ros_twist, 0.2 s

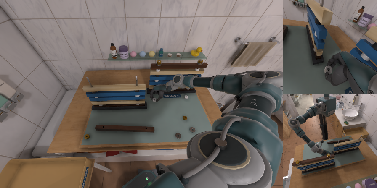R 459 -372 915, -10 31 -94, 95 32 0, 20, tips 16 31 123, 23 67 125, 6 66 124, -9 40 60, -21 40 55. Base. Head -32 50. Camera 119 -48 1518, 55 -34 -76, -53 -85 0

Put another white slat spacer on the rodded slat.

twist: {linear: {x: 0.004, y: 0.012, z: 0.241}, angular: {x: 0.00, y: 0.00, z: 0.00}}
gripper: {position: 0.005}
thumb: {thumb_x: 0.000, thumb_y: 0.000, thumb_z: 0.000}
index: {index_x: 0.003, index_y: 0.005, index_z: 0.005}
middle: {middle_x: 0.000, middle_y: 0.005, middle_z: 0.001}
ring: {ring_x: 0.000, ring_y: 0.003, ring_z: -0.007}
little: {little_x: -0.003, little_y: -0.002, little_z: -0.007}
cmd_vel: {linear: {x: 0.000, y: 0.000}, angular: {z: 0.00}}
head: {pan: 0.00, tilt: 0.00}
